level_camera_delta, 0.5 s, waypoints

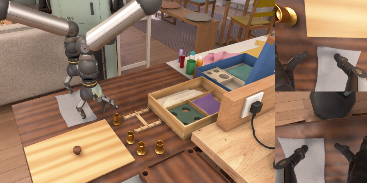R -295 677 1054, 0 100 0, 88 0 47, 66, tips 0 -43 145, 23 101 131, 0 41 146, -23 95 136. L -194 676 854, -1 100 0, -89 -1 -46, 65, tips 0 42 145, 23 -103 129, 0 -41 147, -23 -103 129. Base. Camera 1505, 0 55 84, 100 0 0

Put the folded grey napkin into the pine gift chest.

R534500518500500500501t500500500i500502498m500500500r500507493 L534500518500500500501t500500500i500500500m500500500r500500500 B500500500
